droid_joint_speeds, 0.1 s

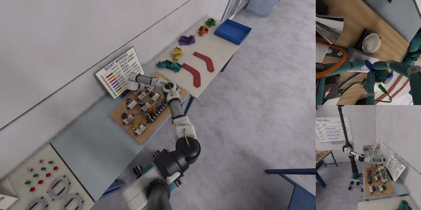R joints 79 32 -97 55 -133 83 -71, 706 -417 50, 18 -65 -74, 17 -72 67, 17, tips 0 -15 200, 10 11 199, -10 11 199. Torso joints 444. Base. Camera 31 -41 1098, 38 -27 -89, -59 -81 0

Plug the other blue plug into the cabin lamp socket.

[0.01, 0.00, 0.00, 0.03, 0.00, 0.02, 0.02, 0.84, 0.000, 0.014, 0.000, 0.032, -0.020, 0.005, -0.024, -0.033, 0.002, 0.001, 0.000, 0.000, 0.00]
